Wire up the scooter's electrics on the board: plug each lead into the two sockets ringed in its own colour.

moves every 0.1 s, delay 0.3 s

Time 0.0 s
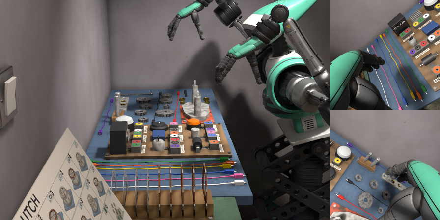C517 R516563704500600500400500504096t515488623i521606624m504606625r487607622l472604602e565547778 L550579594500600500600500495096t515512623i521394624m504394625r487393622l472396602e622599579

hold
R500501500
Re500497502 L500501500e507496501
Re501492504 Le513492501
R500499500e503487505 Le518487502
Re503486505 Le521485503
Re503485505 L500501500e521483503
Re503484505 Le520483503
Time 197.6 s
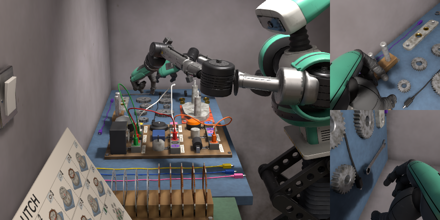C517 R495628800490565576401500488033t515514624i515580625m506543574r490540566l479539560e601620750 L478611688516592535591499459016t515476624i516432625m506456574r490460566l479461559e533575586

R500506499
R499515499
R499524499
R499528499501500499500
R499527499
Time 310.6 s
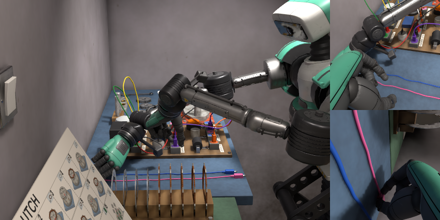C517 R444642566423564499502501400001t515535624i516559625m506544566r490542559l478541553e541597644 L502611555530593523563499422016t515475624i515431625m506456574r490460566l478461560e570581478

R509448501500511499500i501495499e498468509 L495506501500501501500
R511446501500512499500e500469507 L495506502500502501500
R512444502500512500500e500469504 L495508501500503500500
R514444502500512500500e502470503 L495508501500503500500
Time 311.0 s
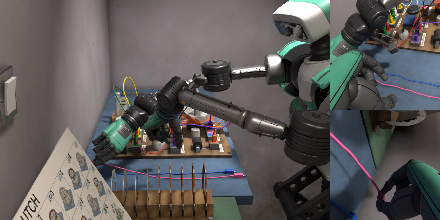C517 R446627566424564507491501400001t515535624i516559625m506544566r490542559l478541553e539588648 L501613555530593523563499422016t515475624i515431625m506456574r490460566l478461560e569582479

R514444502500512500500e503470499 L495508501500503500500
R515444502500512500500e504470496 L495507502500502500500
R516445502500513500500e506470494 L495507501500502500500
R519446503500513500500e507470493 L495507501500502500500
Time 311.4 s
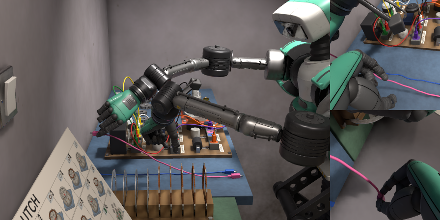C517 R451605567426564519475500403001t515535624i516558625m506544566r490542559l478541553e539576650 L499616556530593522560500420016t515475624i515431625m506456574r490460566l478461560e567583480

R520446503500513500500e508470490 L496507501500503500500
R521447504500514500500e510470488 L496508501
R523449504500515500500t501506498i500494498e512469485 L496508501500502501500
R525450505500515500500t501505499 L496508501500502501500
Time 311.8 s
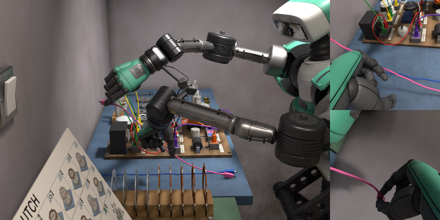C517 R458583569430564531458499409001t515535624i516558625m506544566r490542559l478541553e541564648 L496619556531593521557500418016t515475624i515431625m506456574r490460566l478461560e565584482

R527453505501511500500t501506499m500500499r500501499l500500499 L497507501500503500500
R527459507501508499500t501508498i501492497r500501498 L498508501
R528465507t501509497i501491497m500501498l500501498 L498507501500502500500
R527469507500502500500t501505499i501495499 L498506501500502500500
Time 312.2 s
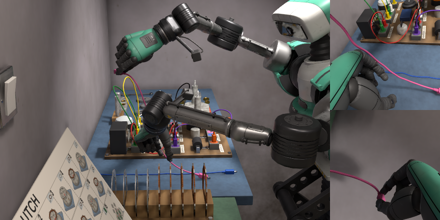C517 R467563571438564544441499419001t515535624i516558625m506544566r490542559l478541553e546552643 L495622556531593520555500416016t515475624i515431625m506456574r490460566l478461560e563585484

R526475507t501504499i501496499m501500500l501500500 L499505501500502500500
R525479507m500499501r500500501 L499505500
R523484506l501499501 L499504500500501500500
R521487505m500500501e507489508 L500503500
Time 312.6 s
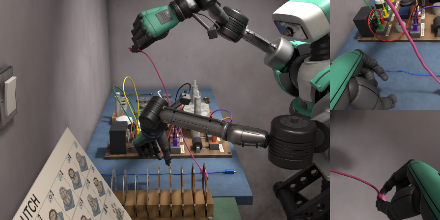C517 R478549574440564548437499422002t515535624i516558625m506545564r490542557l478542551e550544644 L494625557532593519552500415016t515475624i515431625m506456574r490460566l478461560e562586485

R517491505m500500501l500500501 L500503500500501501500
R514493504 L500502500500501501500
R511496503 L500502500500501500500
R508498502
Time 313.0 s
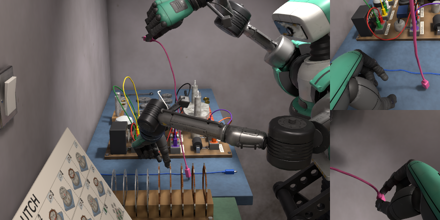C517 R487543576440564548437499422001t515535624i516558625m506544565r490542558l479541552e552540647 L494626557533593519551500414016t515475624i515431625m506456574r490460566l478461560e561587486

R504500501
R502502500
R500502500
hold
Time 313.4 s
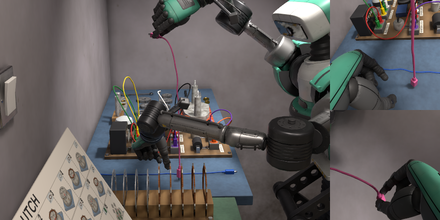C517 R491541577440564548437499422001t515535624i516558625m506544565r490542558l478541553e553538649 L494628557533593519550500413016t515475624i515431625m506456574r490460566l478461560e561587486

R500500500
hold
hold
R501501500 L502500500499496502500
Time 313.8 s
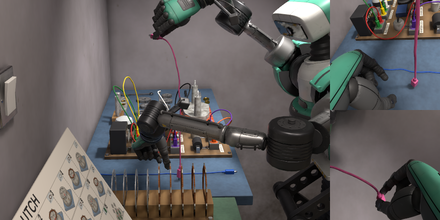C517 R491542577440564548437499422001t515535624i516558625m506544565r490542558l478541553e553539650 L494627557533593519550500413016t515475624i515431625m506456574r490460566l478461560e561587486

R500502500 L503501499497491505500
R500502500 L505504498496487507500
L507507498495485508500
R501500500 L509510499495484508500
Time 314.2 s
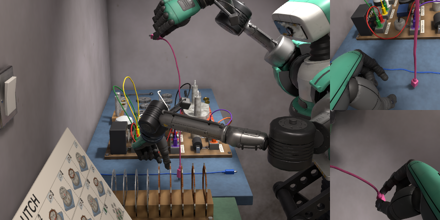C517 R491542577440564548437499422001t515535624i516558625m506544565r490542558l478541553e553539650 L494628557530593519553500415016t515475624i515431625m506456574r490460566l478461560e561587485

L510511500495484508500
L512512502494484508500e517493489
L512510505494485508500
L512507509495488506500
